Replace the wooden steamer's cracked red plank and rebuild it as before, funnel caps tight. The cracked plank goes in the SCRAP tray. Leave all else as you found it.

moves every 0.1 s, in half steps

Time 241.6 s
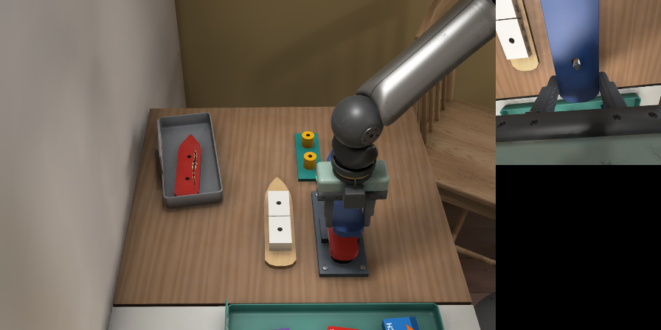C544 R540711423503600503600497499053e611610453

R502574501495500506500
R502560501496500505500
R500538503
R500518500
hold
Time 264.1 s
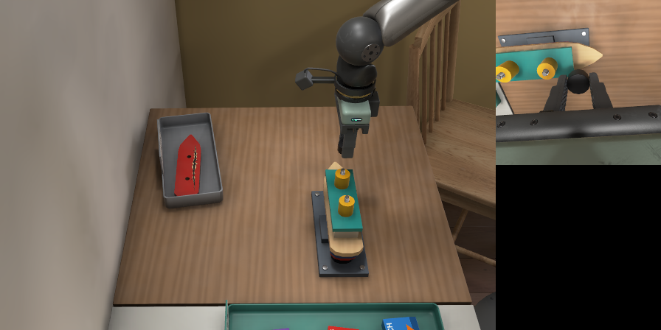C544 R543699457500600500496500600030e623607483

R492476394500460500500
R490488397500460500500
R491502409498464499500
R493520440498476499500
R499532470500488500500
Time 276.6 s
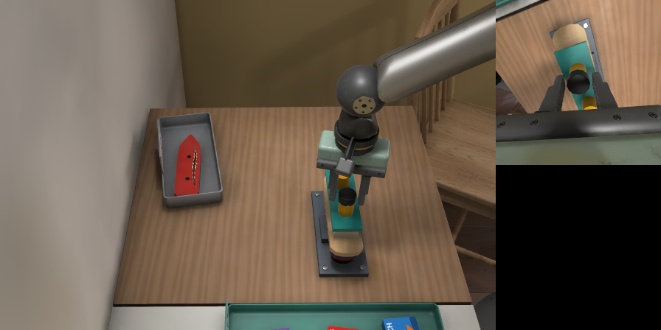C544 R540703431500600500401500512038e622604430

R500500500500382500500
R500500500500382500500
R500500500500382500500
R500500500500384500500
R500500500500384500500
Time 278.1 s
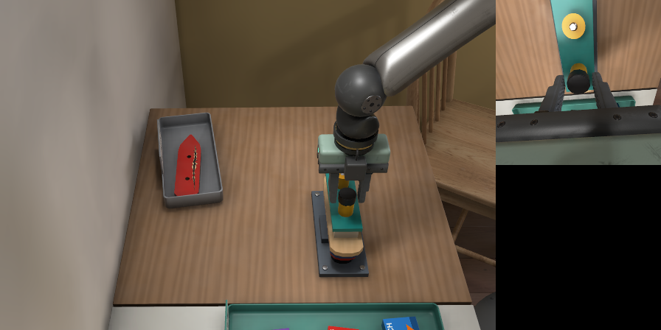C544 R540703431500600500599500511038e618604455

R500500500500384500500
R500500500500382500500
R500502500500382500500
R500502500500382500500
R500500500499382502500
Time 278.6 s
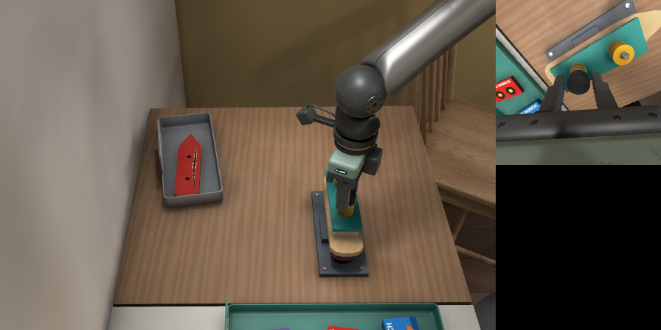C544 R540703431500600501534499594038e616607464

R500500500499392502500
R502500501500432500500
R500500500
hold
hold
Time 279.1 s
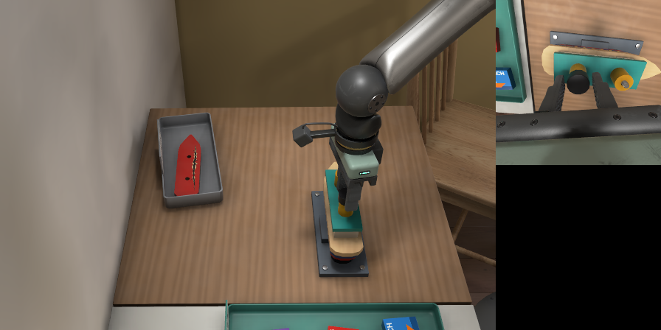C544 R540703431500600500482500598038e615609468

R500500500500514500462
R500500500500532500500
R500500500500568500500
R500500500500602500500
R500500500500616500500
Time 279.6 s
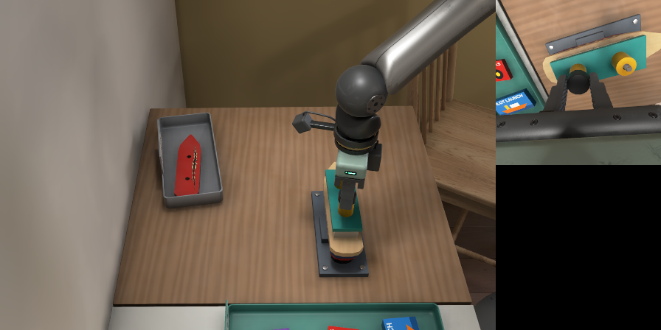C544 R540703431500600500531500595030e616607464

R500500500500616500500
R500500500500618500500
R500500500500618500500
R500500500500618500500
R500500500500618500500
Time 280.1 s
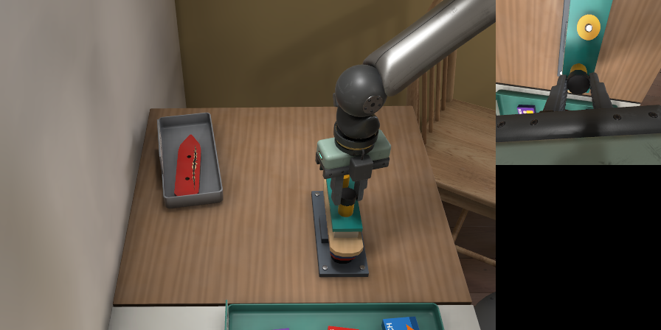C544 R540703431500600500599500514030e618604455

R500500500500618500500
R500500500500618500500
R500500500500618500500
R500500500500618500500
R500500500500618500500
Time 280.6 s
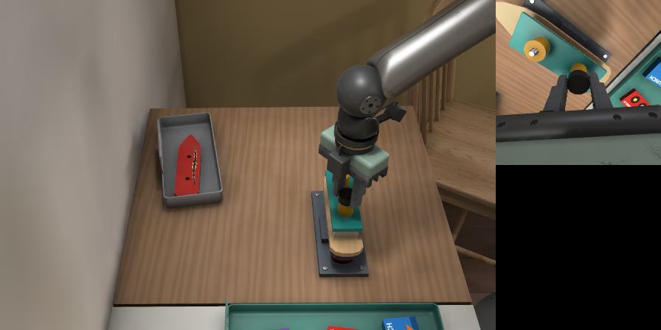C544 R540703431500600500556500417030e619603447

R500500500500618500500
R500500500500618500500
R500500500500618500500
R500500500500618500500
R500500500500618500500
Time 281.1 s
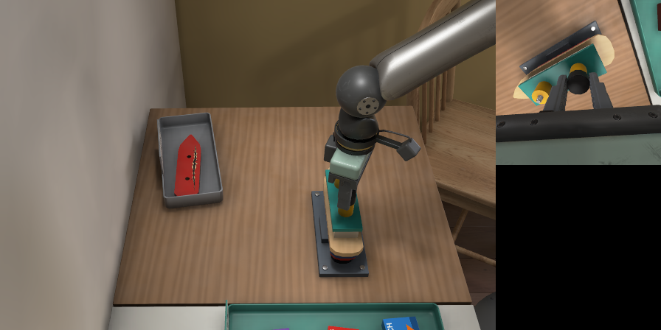C544 R540703431500600500449500414030e621603439

R500500500500618500500
R500500500500618500500
R500500500500618500500
R500500500500618500500
R500500500500618500500
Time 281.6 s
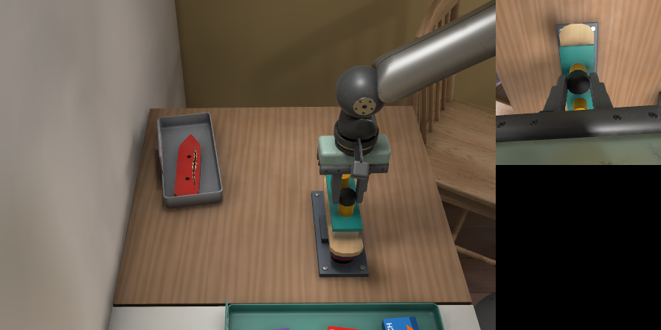C544 R540703431500600500400500508030e621604430

R500500500500618500500
R500500500500618500500
R500500500500618500500
R500500500500618500500
R500500500500610500500
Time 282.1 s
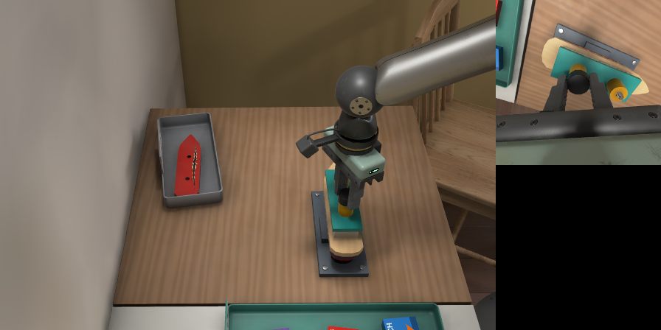C544 R540703431500600500465500594030e622607421

R500500500500568500500
R500500500500524500500
hold
hold
R500500500500486500510
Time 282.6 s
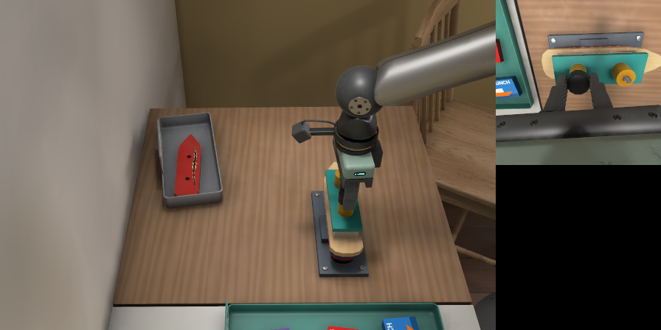C544 R540703431500600500495500600030e622608419

R500500500500466500508
R500500500500434500500
R502500501500402500500
R502500501500388500500
R500500500500386500500
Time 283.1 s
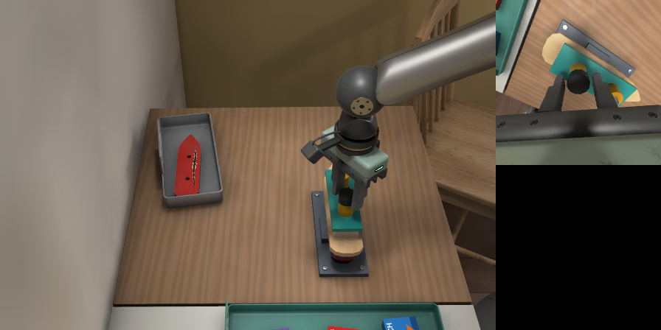C544 R540703431500600500432500573038e622606425

R500500500500386500500
R500500500500388500500
R500500500500386500500
R500500500500386500500
R500500500500386500500
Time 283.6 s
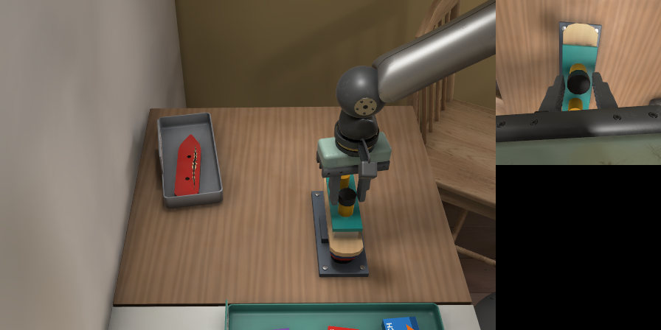C544 R540703431500600500403500474038e621603433

R500500500500386500500
R500500500500386500500
R500500500500388500500
R500500500500388500500
R500500500500386500500
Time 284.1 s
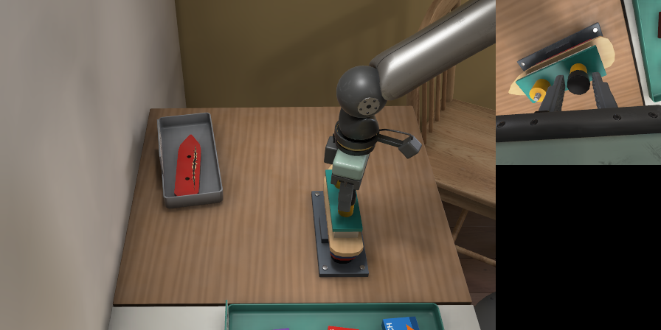C544 R540703431500600500477500403038e620603441

R500500500500386500500
R500500500501386498500
R500500500501386498500
R498500499500386500500
R500500500500388500500
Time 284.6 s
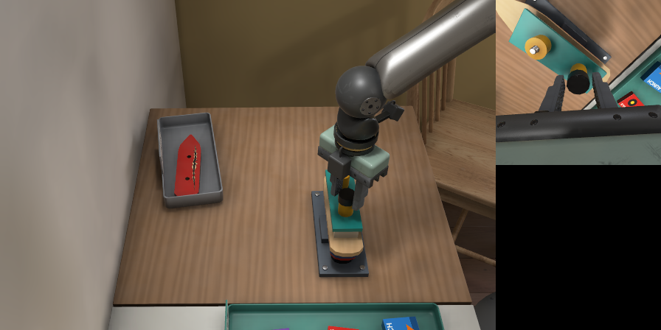C544 R540703431500600500576500435038e619603449

R500500500500386500500
R500500500500386500500
R500500500500386500500
R500500500500386500500
R500500500500386500500
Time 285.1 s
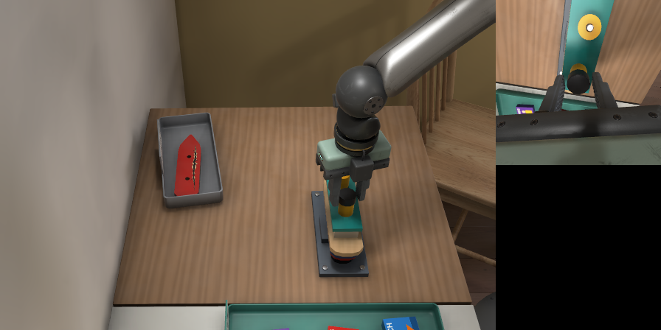C544 R540703431500600500593500537038e617605457

R500500500500388500500
R500500500500388500500
R500500500500386500500
R500500500500386500500
R500502500500386500500
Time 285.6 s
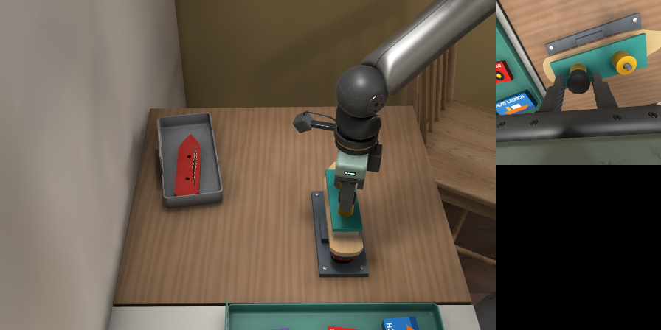C544 R540703431500600500512500599038e615608466

R500500500500394500500
R500500500500434500500e494514526
hold
hold
hold
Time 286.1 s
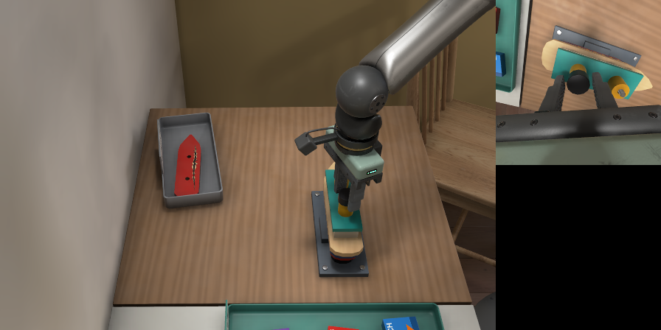C544 R540703431500600500461500592038e614610471

R500500500500514500462
R500500500500532500500
R500500500500566500500
R500500500500596500500
R500500500500610500500
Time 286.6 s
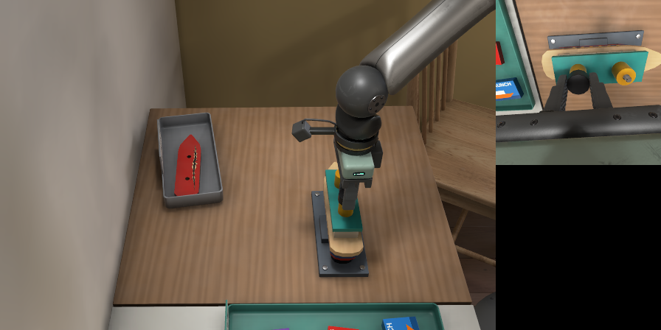C544 R540703431500600500508500600029e615608467

R500500500500612500500
R500500500500612500500
R500500500500612500500
R500500500500614500500
R500500500500612500500
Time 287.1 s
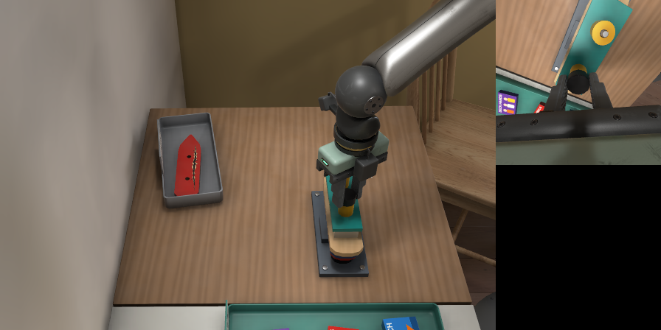C544 R540703431500600500591500541029e617605458

R500500500500612500500
R500500500500612500500
R500500500500612500500
R500500500500614500500
R500500500500614500500
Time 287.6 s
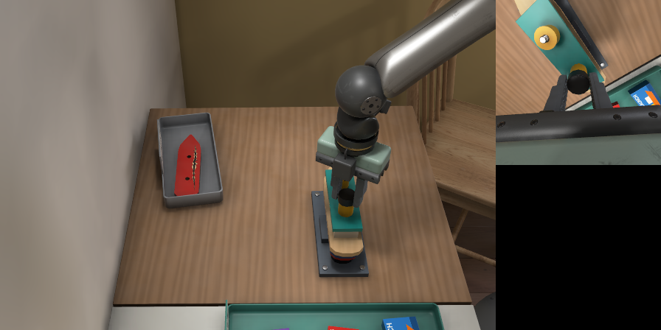C544 R540703431500600500580500440029e619603450

R500500500500612500500
R500500500500612500500
R500500500500614500500
R500500500500614500500
R500500500500612500500
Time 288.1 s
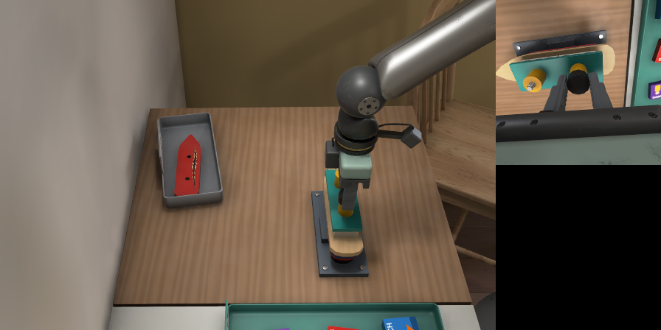C544 R540703431500600500485500401029e620603442

R500500500500612500500
R500500500500612500500
R500500500500612500500
R500500500500614500500
R500500500500614500500
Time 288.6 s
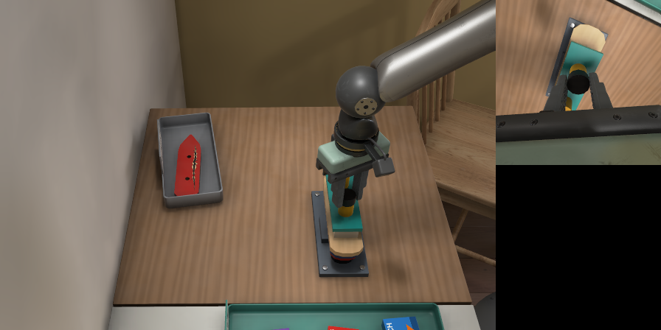C544 R540703431500600500406500466029e621604434

R500500500500612500500
R502500501500612500500
R502500501500612500500
R502502501500614500500
R502502501500616500500
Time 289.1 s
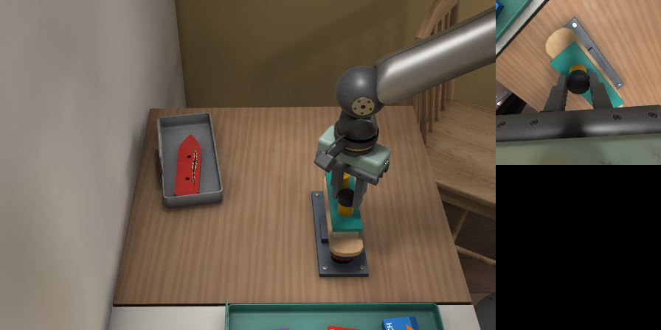C544 R540703431500600500424500565030e622605426

R500502500500616500500
R500502500500608500500
R500500500500568500500
hold
hold
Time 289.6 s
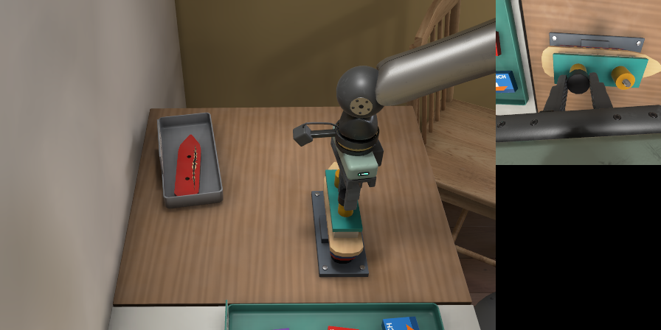C544 R540703431500600500486500599030e622607420

hold
R500500500500502500515
hold
hold
hold
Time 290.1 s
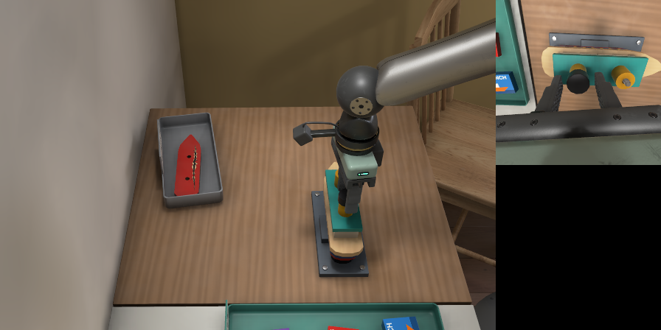C544 R540703431500600500487500599044e622607420

R500490500
R500468500
R501454508500492500500
R504456524501476498500
R507472548500452500500
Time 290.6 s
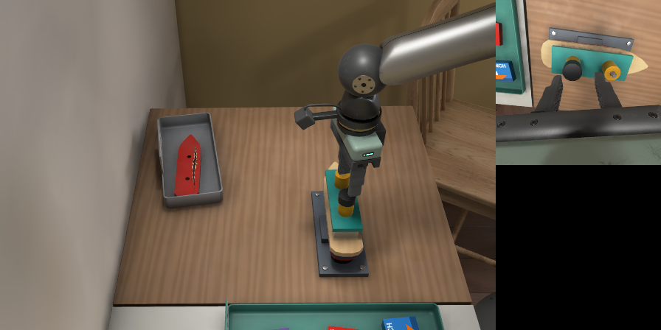C544 R541695434500600500474500597044e625604423

R512494570500428500500
R513512587500412500500
R514524590500406500500
R517530592500404500500
R515534591500404500500
